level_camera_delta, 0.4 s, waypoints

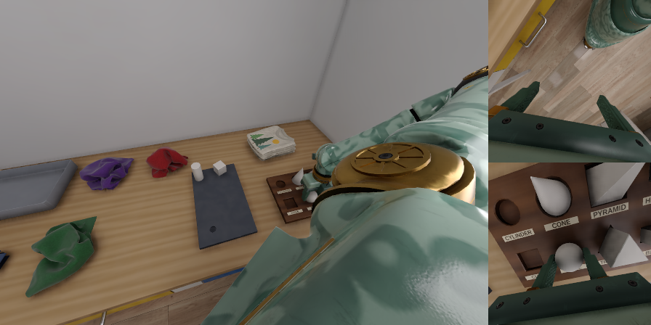R 260 558 361, -1 100 0, 97 1 22, 49. L -424 404 -213, 0 100 0, 73 -1 -68, 110. Base. Head -49 46. Camera 598, 0 72 70, 100 0 0

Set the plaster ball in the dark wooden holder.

R500502500500500500492 L500500500 B500500500
